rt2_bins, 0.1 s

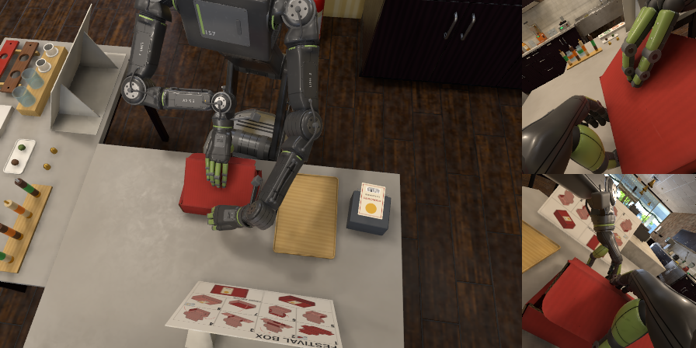R 432 91 892, 26 5 -96, 96 13 27, 96, tips 15 -17 121, 21 107 124, 4 108 125, -13 107 121, -28 104 102. L 562 135 838, -18 -12 -98, -22 97 -7, 49, tips 14 -18 124, 20 -81 125, 4 -82 124, -12 -85 122, -28 -87 109. Base. Camera 917 401 2011, -41 -16 -90, -29 96 -4

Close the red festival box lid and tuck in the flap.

0 133 129 127 128 134 128 6 128 129 128 128 128 128 128 128 128 128 128 128 128 128 128 128 128 128 128 128 128 145 128 132 128 128 126 128 128 128 128 128 128 128 128 128 128 128 128 128
